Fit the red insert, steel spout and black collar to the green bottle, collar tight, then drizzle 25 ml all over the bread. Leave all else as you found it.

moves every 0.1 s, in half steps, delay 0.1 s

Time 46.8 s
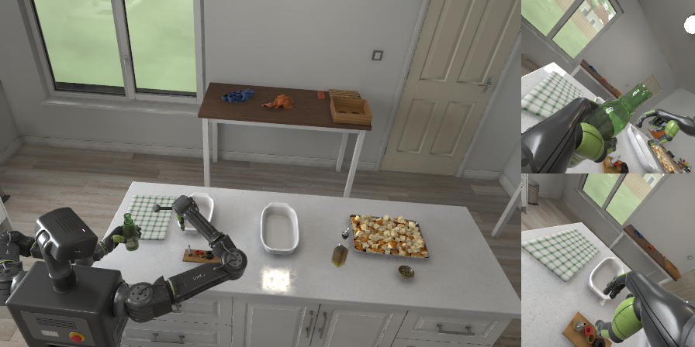C536 R435789555500600503490497599047t515516624i524578625m506578625r490541566l479539560e491763479 L390796542598506517517504402017t515467622i521430624m504440624r487435621l472418609e273790515

R532582505495518486500t501515498i499492499m500492499r500500498l500500498 L522576495496500504500
R534594505495518484500t500494501i500501500m500500501r500500501l500500501 L514574493
R530592503495516486500 L506562494e512534490
R522582499498512490500 L500544496e508522492
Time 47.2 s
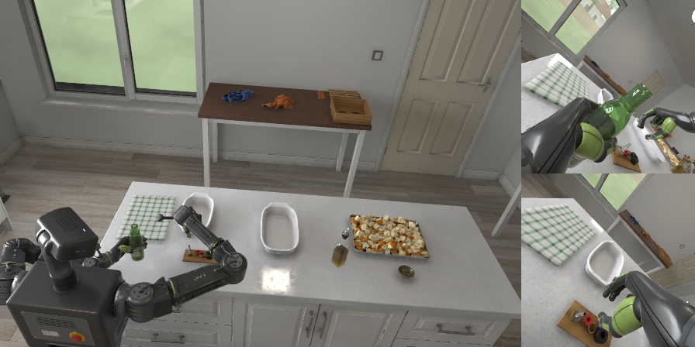C536 R442807557510600499502501600028t516529623i523570625m506572624r490540564l478539558e491768479 L395811542598508517517502401017t515467622i521430624m504440624r487435621l472418609e278799513

R514570495500508494500 L498528498e504512496
R510556496 L498516498e502506498
R506540496 L498506498e500502498
R502520496 L498502498
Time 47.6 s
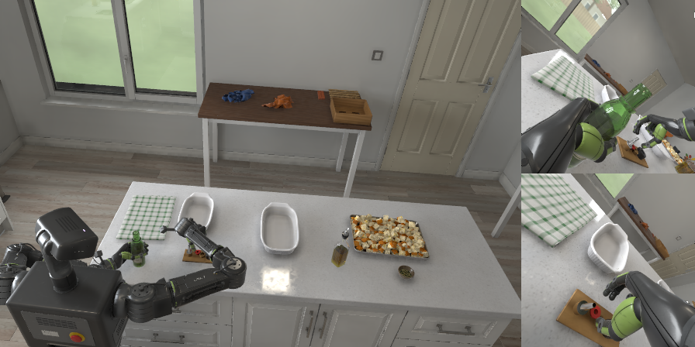C536 R447823557514599497508502600040t515519624i524574625m506574625r490540566l478539559e491773478 L395819542598508517517502401017t515467622i521430624m504440624r487435621l472418609e279803512

hold
hold
hold
hold
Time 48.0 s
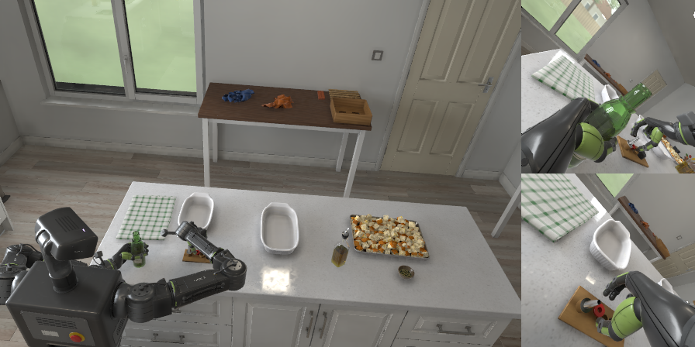C536 R447826556514599497508502600040t515519624i524574625m506574625r490540566l478539559e492774478 L395820542598508517517502401017t515467622i521430624m504440624r487435621l472418609e279804511

hold
hold
R498496500 Li499509498l501501500
hold
